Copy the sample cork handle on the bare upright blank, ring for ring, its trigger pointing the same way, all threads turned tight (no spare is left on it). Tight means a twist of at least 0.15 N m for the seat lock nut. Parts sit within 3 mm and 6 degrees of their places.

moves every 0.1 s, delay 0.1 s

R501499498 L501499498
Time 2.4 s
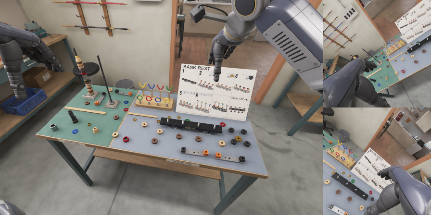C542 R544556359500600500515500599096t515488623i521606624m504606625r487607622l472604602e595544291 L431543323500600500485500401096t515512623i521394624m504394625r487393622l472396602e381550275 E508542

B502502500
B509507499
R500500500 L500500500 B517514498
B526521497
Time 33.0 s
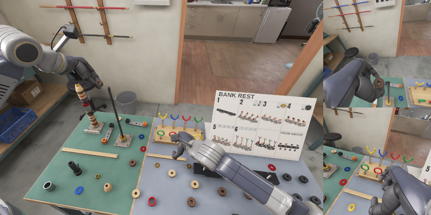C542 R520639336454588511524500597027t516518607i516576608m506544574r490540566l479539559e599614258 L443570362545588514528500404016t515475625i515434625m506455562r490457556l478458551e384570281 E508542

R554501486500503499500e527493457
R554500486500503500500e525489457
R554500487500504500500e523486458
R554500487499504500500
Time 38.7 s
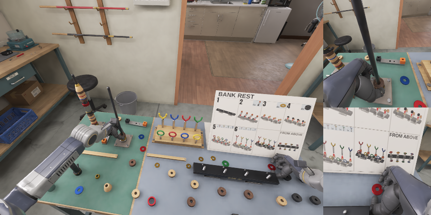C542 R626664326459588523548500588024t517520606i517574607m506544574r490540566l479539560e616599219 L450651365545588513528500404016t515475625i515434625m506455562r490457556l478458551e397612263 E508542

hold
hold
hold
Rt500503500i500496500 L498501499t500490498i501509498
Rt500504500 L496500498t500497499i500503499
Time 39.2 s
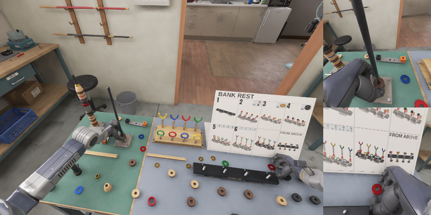C542 R626664326458588523548500588023t517520606i517573607m506544574r490540566l479539560e616599219 L450652365545588514528500404016t516475625i515434625m506455562r490457556l478458551e397613263 E508542

Ri500496501 L488499496t500501500i500499500
Rt500504500i500496501 L479496493t500502500i500498500
R499499499i500495500 L469491490t499503500i500497500e485487485
Ri501495500 L463488488t499507500i500492500m500501504r500502502l500501501e482483482
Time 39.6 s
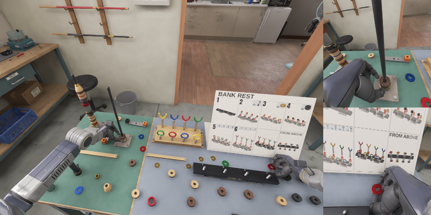C542 R626664326458588522548500588016t517525606i517568608m506544574r490540566l479539560e616599218 L442651363545588514529500404019t516477625i515432625m506455562r490457556l478458551e394610258 E508542

Rt500498500i500499500 L459487487i500493500m500502507r500501504l501502505e483483480
Rt500501499i500498499m500500499r500500499l500500499 L458487486t500504500m500502508r500503505l500501504e485484480
Rt500503498i500496498m500500497r500500497l500500497 L459487487t500501500i500498500m500500506r500501506l500501503e487484481
Rt500503499l501500497 L462487488m500499505l500500502e490485483
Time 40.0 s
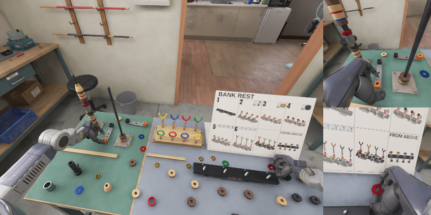C542 R626664326458588523548500588016t517524606i517567608m506544573r490540565l479539559e616599219 L424645357545588514529500404026t515483625i515425625m506457571r490460562l478460555e387603249 E508542

Rt501504499i501494498m500500497r500500497 L470490490r500499503e493489487
Rt500505499m500500497r500500497l501501497 L480493493r500500502l500500502e495493492
Rt500505498i501493498m500500497 L490496496m500500501r500500502
Rm500500497r500500497 Ll500500502
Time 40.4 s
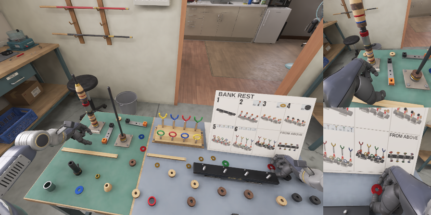C542 R626664326459588523548500588016t517525607i517567608m506544569r490540561l479540555e617599219 L415642355545588514529500404027t515482625i515424625m506456574r490460565l478460557e385600245 E508542

Rm500500497r500500497l500500498
R499498500
R499487500m500500497r500501497l500500498 Ll501500501
R496474501
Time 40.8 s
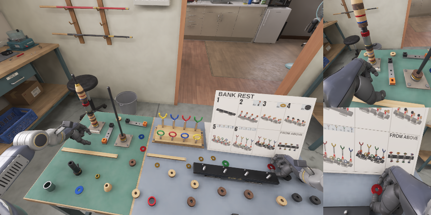C542 R626660327459588523548500588015t517525607i517567608m506544565r490541558l479540553e617598218 L414642355545588514529500404027t515482625i515424625m506457574r490460566l479460559e385600245 E508542

R487464505500499500500
R477460509500498500500i501493497m500501498r499501499l500501499 Ll500501501
R466464515500497500500e513474510
R459471519t500505497i501492496r500501499
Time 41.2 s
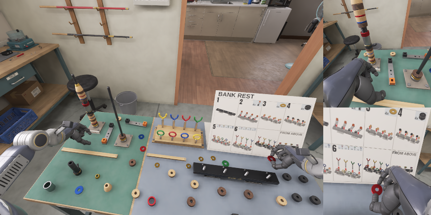C542 R615645332458588521545500589016t517525607i517567608m506545563r490542557l478541552e622588219 L414642355545588514529500404027t515482625i515424625m506457574r490460566l479461560e385600245 E508542

R455476520500498500500r500501499l500501499
R454478519500498500500
R454478517500498501500t500504498i501493497r500501499e504491525
R454478515500498501500t500505498e502493526
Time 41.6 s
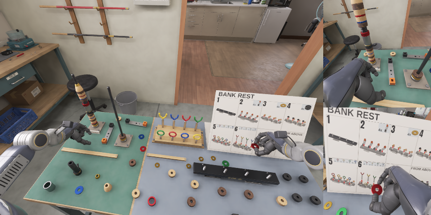C542 R595635340457588519542501591016t517525607i517567608m506545563r490543556l478542551e625582229 L414642355545588514529500404027t515482625i515424625m506457574r490460566l479461560e385600245 E508542

R454477514501498500500e500496527
R453477512501498500500e498497530
R452478511500498500500t500504498i501494497e497498531
R452478509500498500500t500503498e495497534
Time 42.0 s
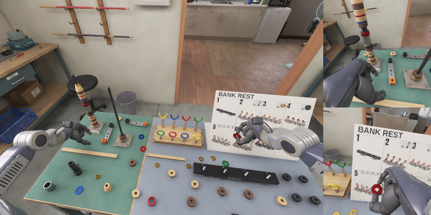C542 R574626346457588519539500592016t517525607i517567608m506545563r490543556l478542551e625581241 L414642354545588514529500404027t515482625i515424625m506457574r490460566l479461560e385600245 E508542

R452477508500497501500t500502498i501495498r500500501l500500501e493496535
R452477507t500503498m500500501e491494537
R452478506500498500500t500504498i501494498e489491539
R451478505500498500500t500503498l501500500e486491540
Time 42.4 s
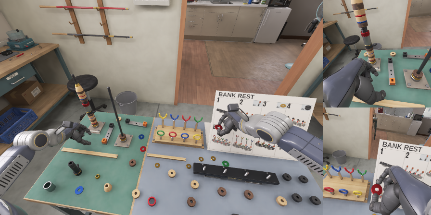C542 R553616350456588517536500593016t517525607i517567608m506545564r490543557l478542552e621578257 L414642354545588514529500404027t515482625i515424625m506457574r490460566l479461560e385600244 E508542

R452477506500498500500t500504498e483491540
R451478505501497500500i501493497m500500499e479490540
R452478505t499505498r499500499e475489540
R452478505500498500500t499503498i501494497e473485539
